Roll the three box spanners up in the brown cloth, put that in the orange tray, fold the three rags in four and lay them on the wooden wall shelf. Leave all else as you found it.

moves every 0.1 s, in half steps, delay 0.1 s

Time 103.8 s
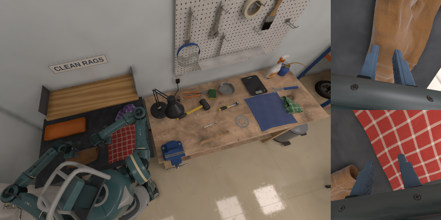C562 R381777335494597525600507499040e448722361 L320792315500600500524500403023e286729249

L500500500500500500497
L500500500500500500497
L500500500500500500540
L502500500500500500540
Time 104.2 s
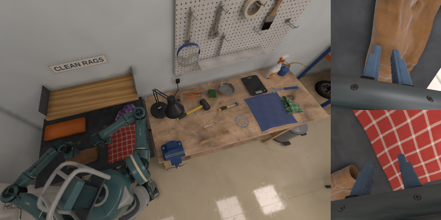C562 R381777335494597525600507499040e448722361 L320792315500600500524500403019e286729249

L505502503500500502540
L505502503500500502540
L502502500500500500538
L500504500
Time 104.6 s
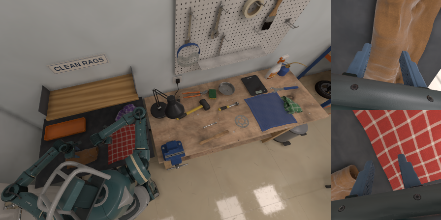C562 R381777335494597525600507499040e448722361 L321792316500600500524500403053e286729250

L500508500
L502514500
L502520500
L500524500
